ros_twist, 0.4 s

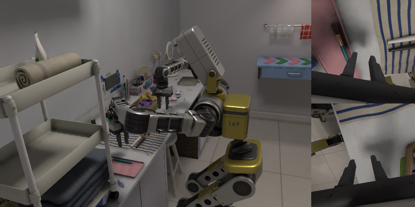R 353 -143 883, 0 0 -100, 100 -1 0, 36. L 433 220 834, 0 -1 -100, -47 -88 1, 29. Base. Camera -159 1219 1492, 35 -86 -37, -93 -36 -6

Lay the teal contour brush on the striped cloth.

right_twist: {linear: {x: 0.000, y: 0.000, z: 0.000}, angular: {x: 0.00, y: 0.00, z: 0.00}}
right_gripper: {position: 0.036}
left_twist: {linear: {x: 0.018, y: 0.091, z: -0.011}, angular: {x: 0.01, y: 0.00, z: 0.68}}
left_gripper: {position: 0.029}
cmd_vel: {linear: {x: 0.000, y: 0.000}, angular: {z: 0.000}}
